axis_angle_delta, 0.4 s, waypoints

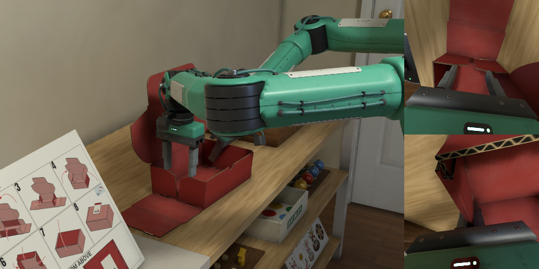R 627 16 38, 47 -7 -88, 14 99 0, 8. L 621 239 90, 0 0 -100, 99 -14 0, 63. Base. Camera 19 1403 664, 40 -85 -35, -90 -43 2

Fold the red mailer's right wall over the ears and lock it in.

right position: 0.1 -0.1 -3.0; rotation: 0.99 0.09 -0.14 0.7; gripper: 0.6
left position: -0.2 0.1 -1.4; rotation: -0.26 0.96 0.06 0.5; gripper: 6.4
base: 0.0 0.1 0.0
